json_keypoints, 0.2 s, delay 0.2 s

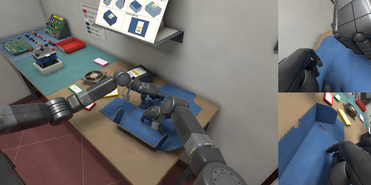R 543 -29 12, 7 0 -100, 6 100 0, 73, tips 15 -13 123, 16 106 123, 6 44 74, -10 40 66, -22 39 60. L 660 41 34, 25 -11 -96, -56 79 -24, 29, tips 18 -17 107, 16 -78 108, 6 -43 75, -10 -41 66, -22 -39 59. Base. Camera 121 -313 643, 59 49 -64, 62 -79 -3
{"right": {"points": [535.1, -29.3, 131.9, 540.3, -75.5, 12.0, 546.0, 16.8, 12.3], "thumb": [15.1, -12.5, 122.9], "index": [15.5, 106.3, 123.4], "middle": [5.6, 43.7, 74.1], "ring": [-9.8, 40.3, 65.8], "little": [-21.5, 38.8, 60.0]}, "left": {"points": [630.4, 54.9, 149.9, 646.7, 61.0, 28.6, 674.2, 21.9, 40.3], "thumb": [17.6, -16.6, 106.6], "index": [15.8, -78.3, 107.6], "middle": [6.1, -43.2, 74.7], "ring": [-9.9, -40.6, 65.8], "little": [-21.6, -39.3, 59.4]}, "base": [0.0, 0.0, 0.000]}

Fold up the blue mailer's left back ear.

{"right": {"points": [534.1, -31.6, 111.9, 538.8, -70.7, -7.9, 543.0, 6.5, -8.0], "thumb": [15.5, 10.8, 127.4], "index": [16.4, 91.3, 127.1], "middle": [5.6, 43.7, 74.2], "ring": [-9.8, 40.3, 65.7], "little": [-21.3, 38.8, 60.1]}, "left": {"points": [630.7, 67.0, 163.0, 647.8, 71.5, 41.7, 676.1, 31.9, 54.7], "thumb": [16.0, -15.2, 106.7], "index": [16.4, -78.4, 107.8], "middle": [6.1, -43.2, 74.8], "ring": [-10.0, -40.6, 65.4], "little": [-21.3, -39.4, 59.1]}, "base": [0.0, 0.1, 0.000]}
